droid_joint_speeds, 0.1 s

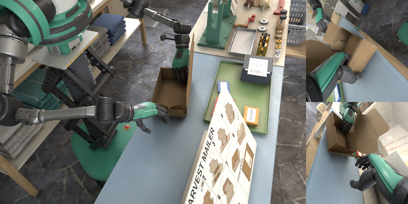R joints 23 57 -26 100 -94 47 125, 518 -244 94, 34 7 -94, 44 87 22, 50, tips 15 15 124, 21 79 125, 4 80 125, -13 80 122, -27 82 109. L joints 37 33 -41 87 71 -66 -72, 508 107 20, 28 2 -96, 6 100 3, 12, tips 15 -33 125, 21 -61 125, 4 -60 125, -12 -61 121, -27 -64 109. Torso joints 334. Base. Camera 778 -721 784, -32 61 -73, 92 39 -9

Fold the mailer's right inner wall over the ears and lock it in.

[0.20, -0.15, -0.06, -0.10, 0.13, 0.22, -0.55, 0.48, 0.000, 0.000, 0.000, 0.000, 0.000, 0.000, 0.000, 0.000, 0.000, 0.000, 0.000, 0.000, 0.000, 0.000, 0.000, 0.00, 0.00, 0.00, 0.00, 0.00, 0.00, 0.00, 0.85, 0.000, 0.000, 0.000, 0.002, -0.009, 0.003, 0.000, 0.000, 0.000, 0.000, 0.000, 0.000, 0.000, 0.000, 0.000, 0.000, 0.000, 0.000, 0.00]
